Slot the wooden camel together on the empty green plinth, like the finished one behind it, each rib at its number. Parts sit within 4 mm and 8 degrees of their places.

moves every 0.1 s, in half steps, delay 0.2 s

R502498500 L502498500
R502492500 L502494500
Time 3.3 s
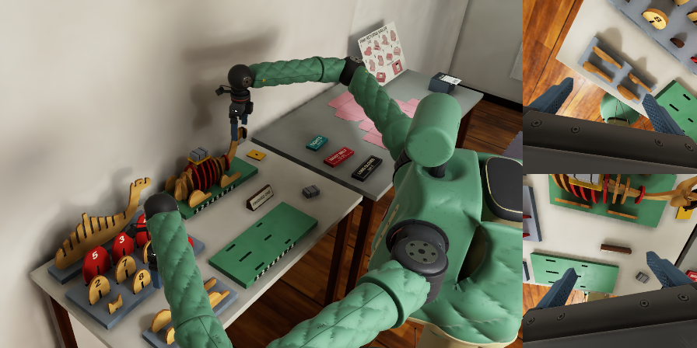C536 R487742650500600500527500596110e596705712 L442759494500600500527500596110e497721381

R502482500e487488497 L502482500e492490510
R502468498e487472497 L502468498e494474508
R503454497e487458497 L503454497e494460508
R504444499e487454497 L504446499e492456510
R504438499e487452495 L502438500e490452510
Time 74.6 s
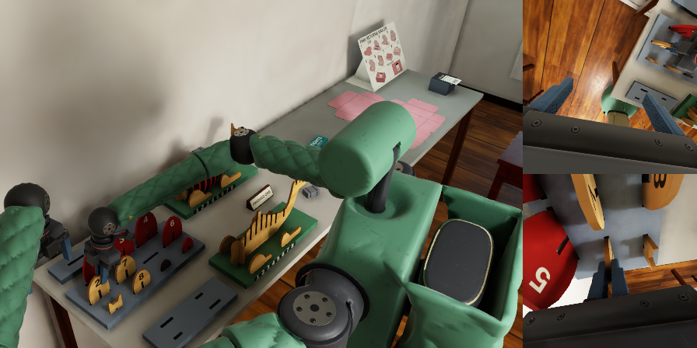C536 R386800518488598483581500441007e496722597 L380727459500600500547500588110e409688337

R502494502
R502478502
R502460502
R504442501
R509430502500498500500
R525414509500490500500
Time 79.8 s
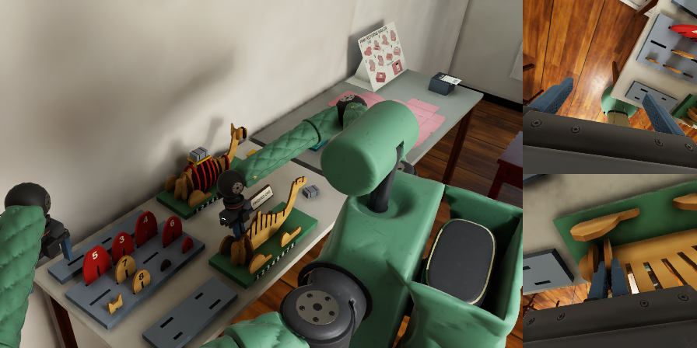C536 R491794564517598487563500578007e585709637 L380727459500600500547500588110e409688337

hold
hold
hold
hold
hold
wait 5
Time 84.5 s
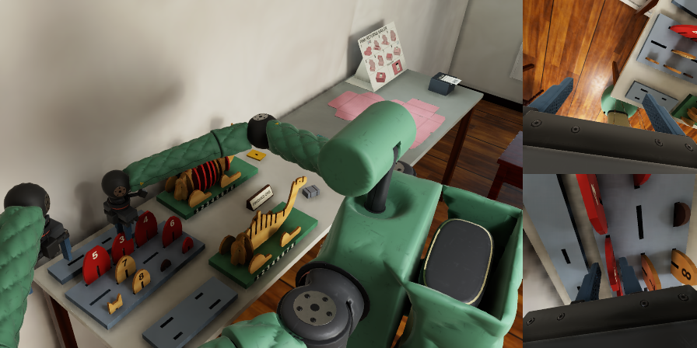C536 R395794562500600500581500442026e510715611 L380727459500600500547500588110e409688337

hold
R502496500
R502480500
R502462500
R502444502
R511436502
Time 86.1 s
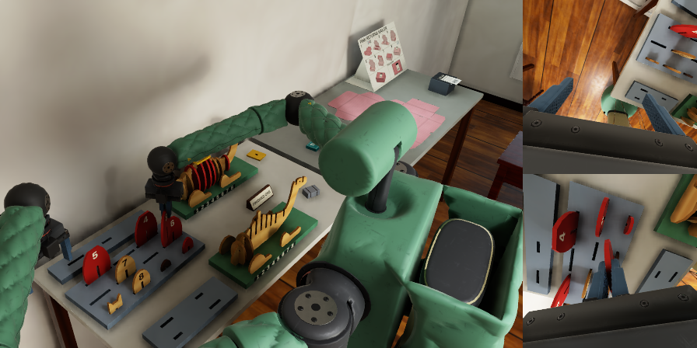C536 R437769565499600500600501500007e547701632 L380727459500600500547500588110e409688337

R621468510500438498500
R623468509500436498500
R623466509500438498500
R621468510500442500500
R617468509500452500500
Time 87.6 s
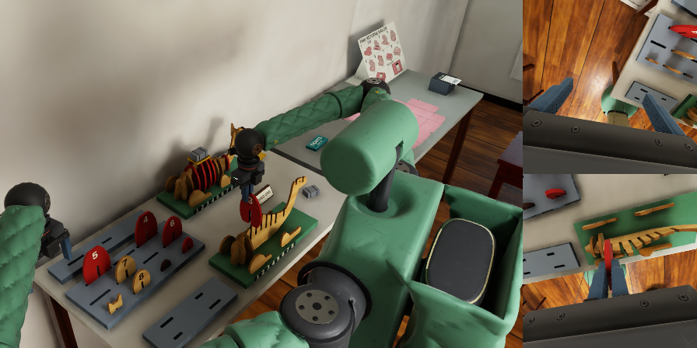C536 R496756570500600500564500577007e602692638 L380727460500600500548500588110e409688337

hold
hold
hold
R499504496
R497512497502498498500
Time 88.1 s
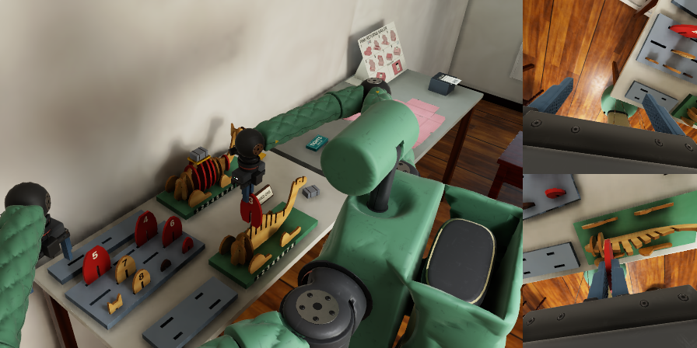C536 R496756570500600500564500577007e602692638 L380727459500600500547500588110e409688337

R500514498
R500514498
R502514498
R502518500
R504534499
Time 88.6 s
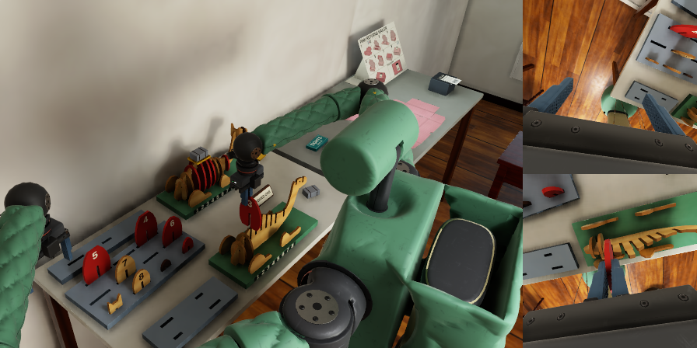C536 R495760569501600501563499578007e600694638 L380727459500600500547500588110e409688337

R502550498
R502560498
R502566498
R502568500e484522500
R502566500e482520500
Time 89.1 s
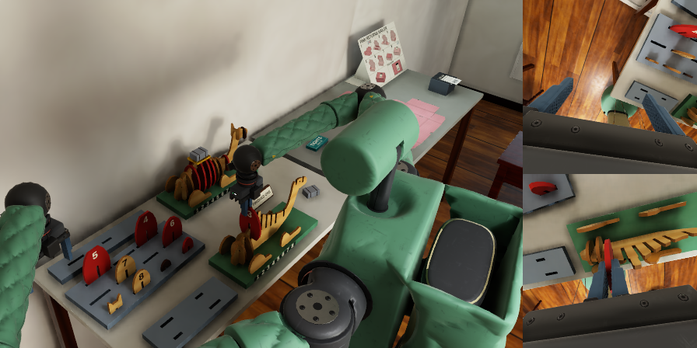C536 R495774569501600501563499578007e599699638 L380727459500600500547500588110e409688337

R502564498498500502500e485522499
R502558498
R502538498
R502516498
hold
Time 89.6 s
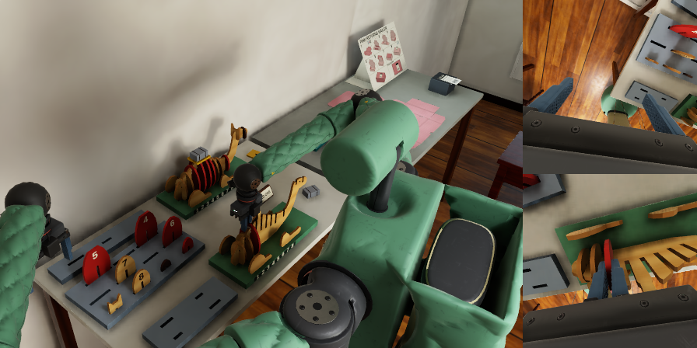C536 R496790570500600500563500578007e597704638 L380727460500600500547500588110e409688337

hold
R502496498
hold
hold
hold
R502498498500500500510
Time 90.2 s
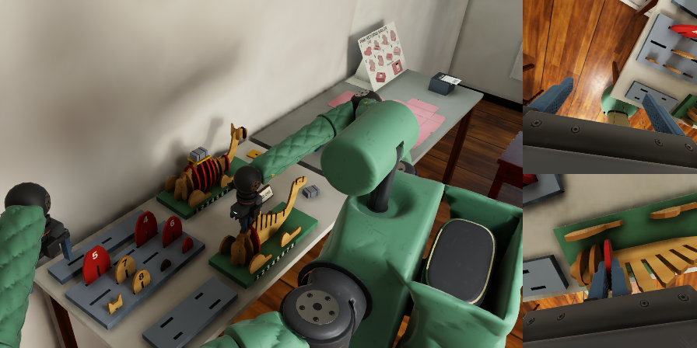C536 R496790570500600500563500578007e597704638 L380727459500600500547500588110e409688337

R502498498500500500509
hold
hold
R502490500
R500470498
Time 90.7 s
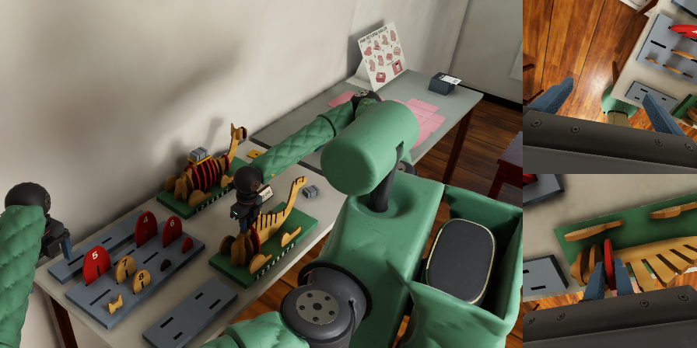C536 R496790570500600500563500578016e597704638 L380727459500600500547500588110e409688337

R500448498
R500428498
R482424502500506500500
R439442510500522500500
R399466517500540500500e400494502
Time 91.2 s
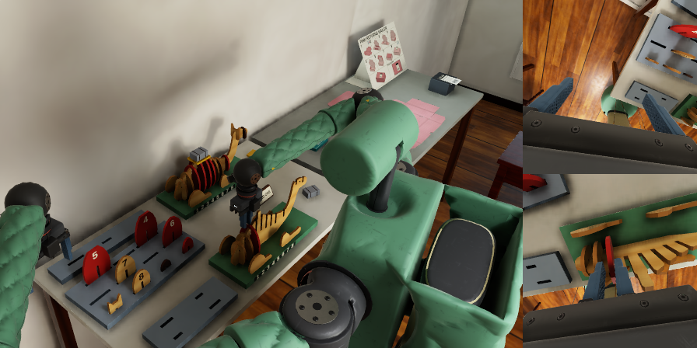C536 R495780570500600500563500578016e599701638 L380727459500600500547500588110e409688337

R375492518500560500500e376504497
R371506519502572500514e377512493
R373510520500578500500
R373508520500582502500
R375508520500580502500
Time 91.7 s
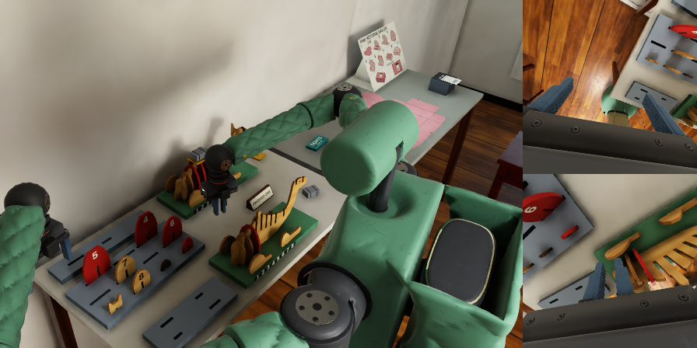C536 R466774574501600500592499540017e571701637 L380727460500600500548500588110e409688337

R373508518502580502500e385520473
R371510521502582502500e384518467
R371512521502576502500e387520462
R378512521500562502500e392518459
R393512518500546502500e407520460
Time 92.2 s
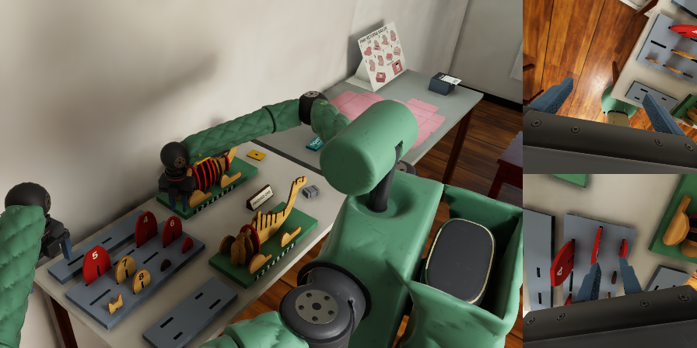C536 R432777580501600500595499467030e544705630 L380727459500600500547500588110e409688337

R425512515500526502500
R457512508502510502500
R485506505
R498500502500500502500
hold
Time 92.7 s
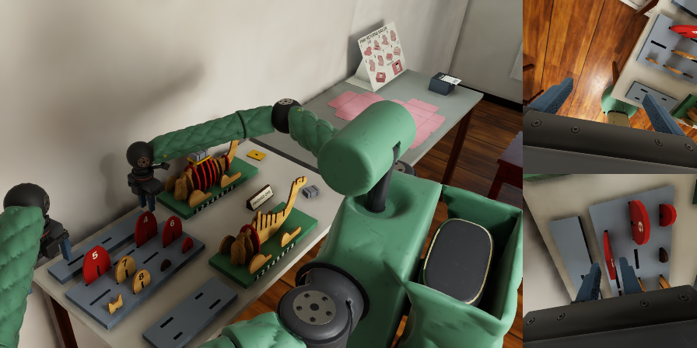C536 R410780583501600500581499442030e529708624 L380727459500600500547500588110e409688337

hold
hold
hold
R502500502
hold
R505498503
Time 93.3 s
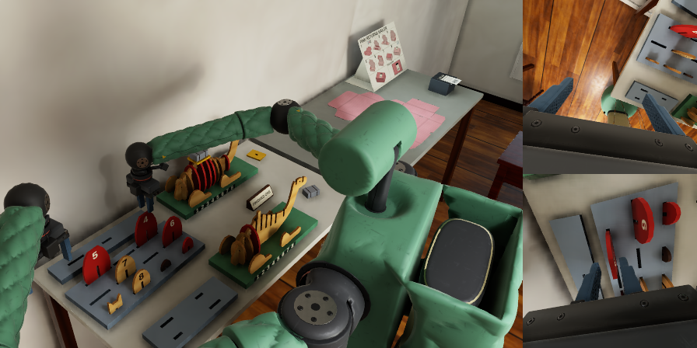C536 R410780583501600500581499442030e529708624 L380727459500600500547500588110e409688337

hold
hold
R502508500
R502520500
R504530501500500502500
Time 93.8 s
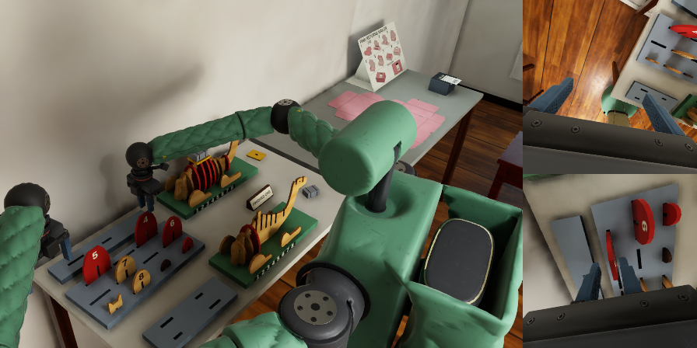C536 R410781584501600500581499442030e530708624 L380727459500600500547500588110e409688337

R506532501
R506530501
R504524501498502500470
R504512501
hold
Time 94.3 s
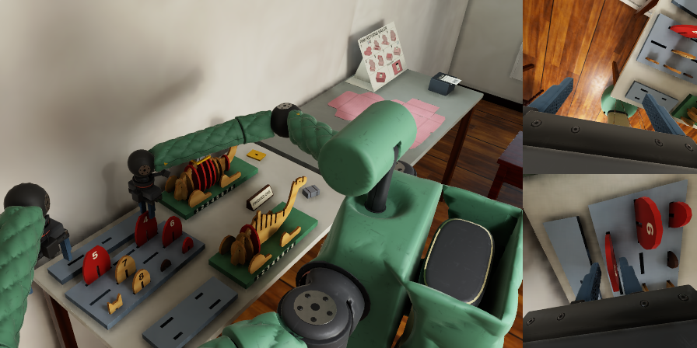C536 R411789584500600500581500442030e530712623 L380727459500600500547500588110e409688337

hold
hold
hold
R502494500
R502478500
R502456500
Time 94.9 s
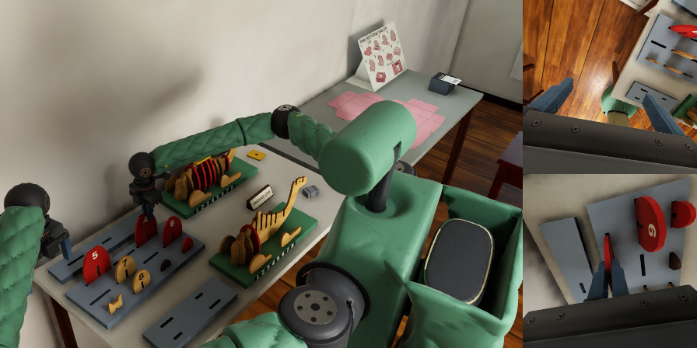C536 R411790584500600500581500441007e530713623 L380727459500600500547500588110e409688337

R504436501500498500500
R508420500500494500500
R526402498500482500500
R546388496500468500500e524448517
R575392495500452500500
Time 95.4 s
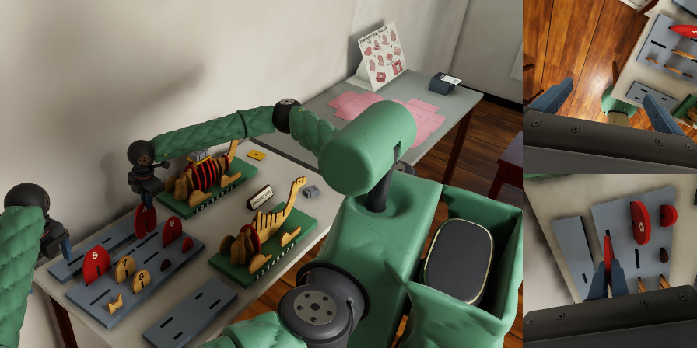C536 R413773583500600500584500446007e533705626 L380727459500600500547500588110e409688337

R597408493500440500500
R615428491500434500500
R623446489500434498500
R628464487500434498500
R632472487500432498500
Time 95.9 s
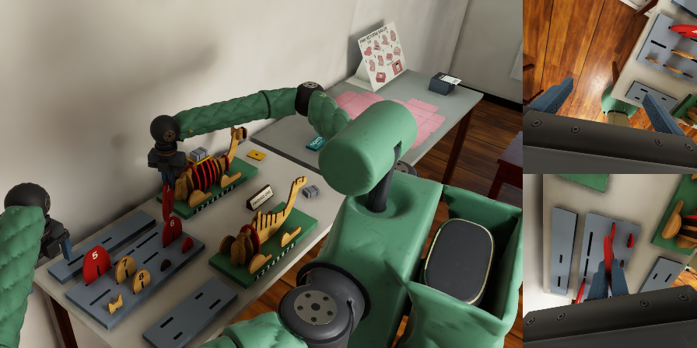C536 R438751581499600501600501496007e553694634 L380727459500600500547500588110e409688337

R635478488500432498500e605490519
R637478488500430498500e608490515
R636478486498432498500e604492507
R636480486500436498500e607494502
R632482487500446498500e611496500
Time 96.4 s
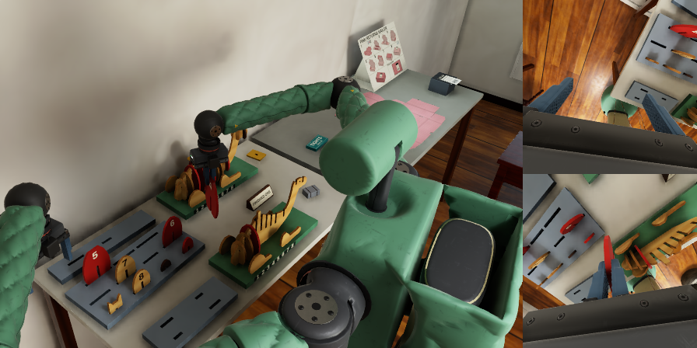C536 R468746578499600500587500549007e577692638 L380727459500600500547500588110e409688337

R622482487500460498500e601494494
R594492489500478498500
R564498492500490500500
R530502495
hold
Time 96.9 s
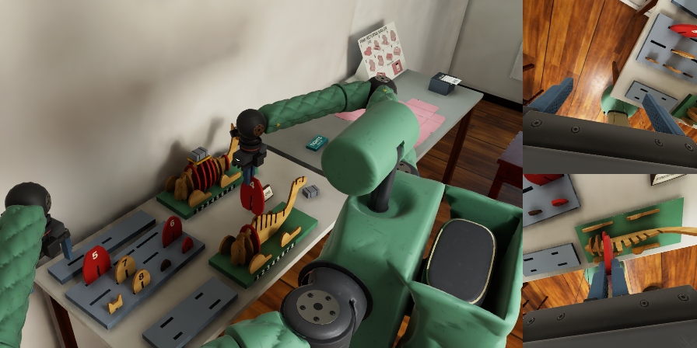C536 R499743575499600500563500577007e609690637 L381727459500600500547500588110e409688337

R502500498500500498500
R502498498
hold
R502504500
R502514500500500498500
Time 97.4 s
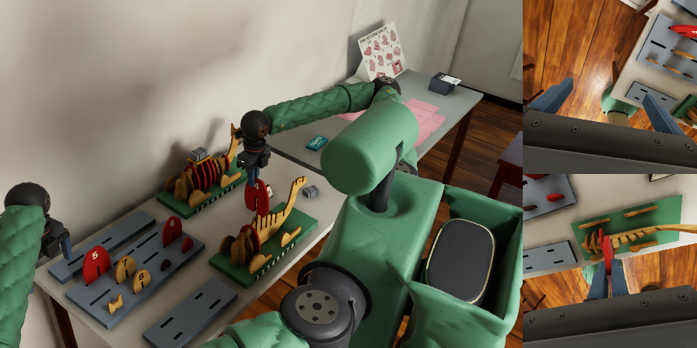C536 R500743575500600500563500577007e610690637 L380727460500600500548500588110e409688337

R502516500
R500514498
R500514498
R502518498
R502532498
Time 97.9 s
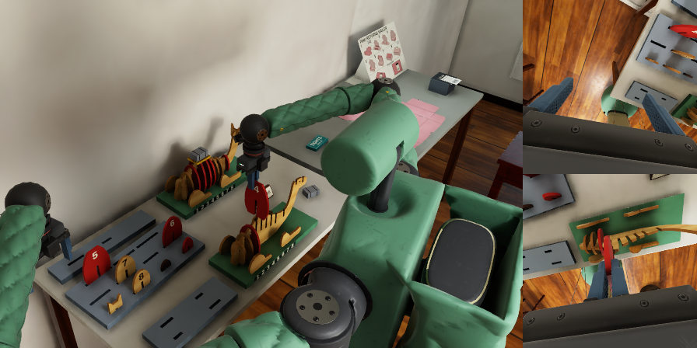C536 R500748575501600500563499577007e610692637 L380727459500600500547500588110e409688337

R502548498
R502562500
R502568498
R502570498e486516503
R502570498
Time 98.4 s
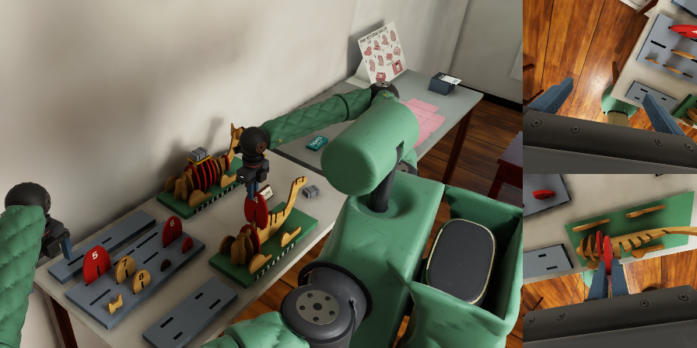C536 R500761575501600500563499577007e609696637 L380727459500600500547500588110e409688337

R502568500
R502570498
R502564498
R502556498
R502534500
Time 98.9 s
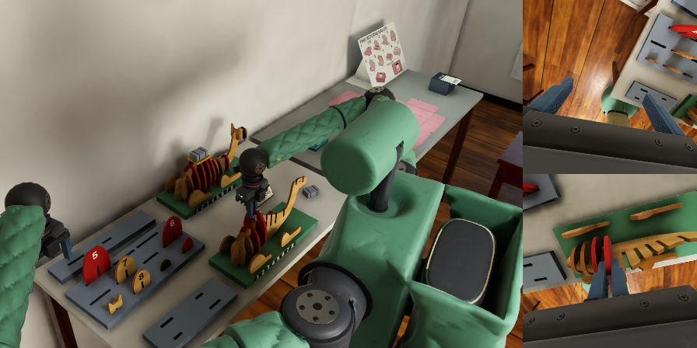C536 R500781575501600500563499578007e607701637 L380727459500600500547500588110e409688337

R502516500
hold
hold
hold
R502504498
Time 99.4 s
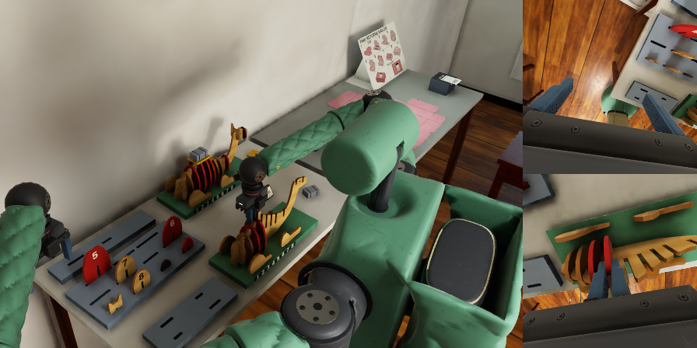C536 R500785575501600500563500577007e606703637 L380727459500600500547500588110e409688337

R502498500
hold
hold
hold
hold
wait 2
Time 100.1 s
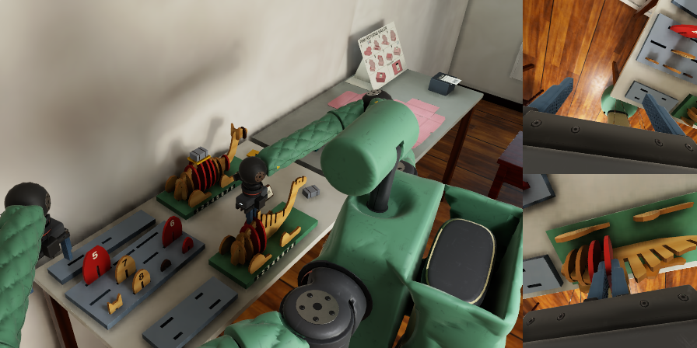C536 R500785575501600500563500577007e607703637 L380727459500600500547500588110e409688337

hold
R502496498500500500510
R502498498500500500509
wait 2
R502496500
R502486500
R502468498
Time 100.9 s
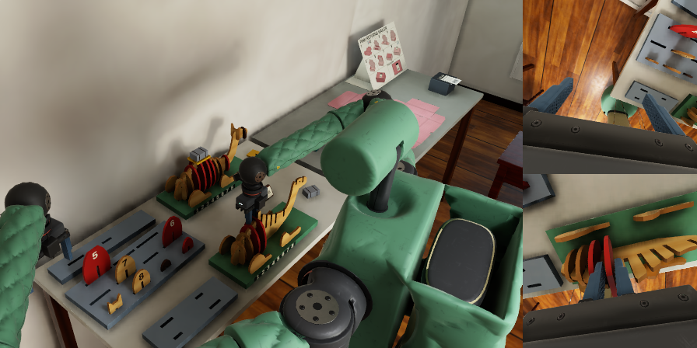C536 R500785575501600499563500577016e607703637 L380727459500600500547500588110e409688337

R499446496
R497428495
R469436480500508500500
R429468459500522500500
R399500445500538500500e354520506
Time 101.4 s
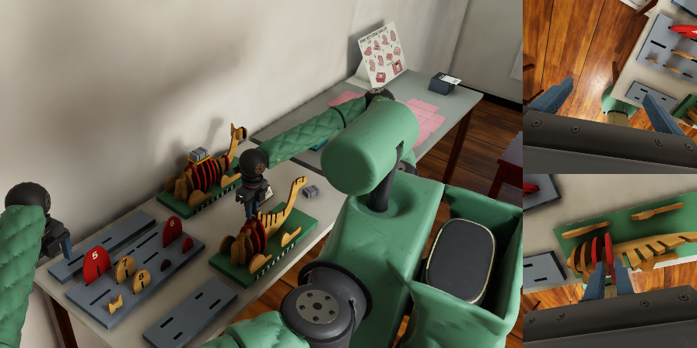C536 R499773575501600500564500577016e605700637 L380727459500600500547500588110e409688337

R392518440500554500514
R389524437500566500500
R393528436500570500500
R396524439502568502500
R396526439502570502500e363536465
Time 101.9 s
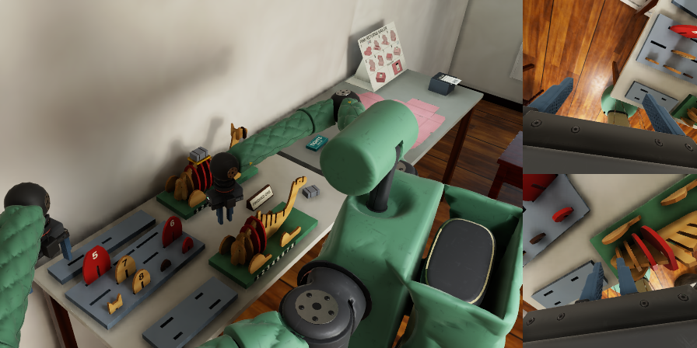C536 R472776561502600499591499542030e569707636 L380727460500600500548500588110e409688337

R394526440500570502500
R392528440500570502500
R392528440500568502500
R392528440500568502500
R395526444500560502500
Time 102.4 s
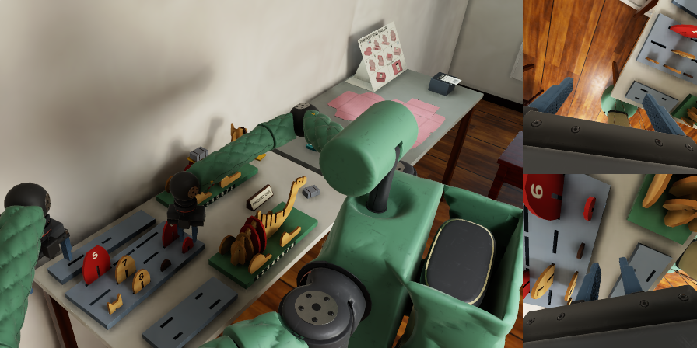C536 R444783545501600499598499481030e536717625 L380727459500600500547500588110e409688337

R402524446500546502500
R423524458500530502500
R446522471500514502500
R473514488500504502500
R493504495
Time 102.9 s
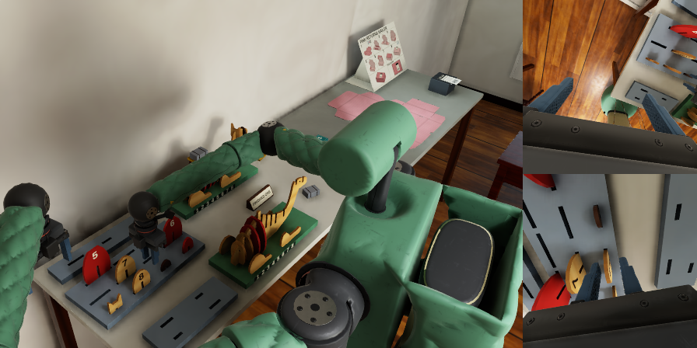C536 R419791531501600500582499442030e515725611 L380727459500600500547500588110e409688337

hold
hold
R502500502
R502510502
R502522502
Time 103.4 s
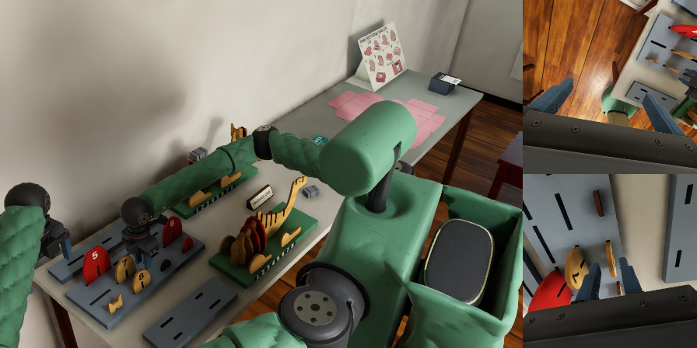C536 R417792530500600500581500442030e513726610 L380727459500600500547500588110e409688337

R502534502
R502540502
R502536502
R500528500500500502470
R502514500
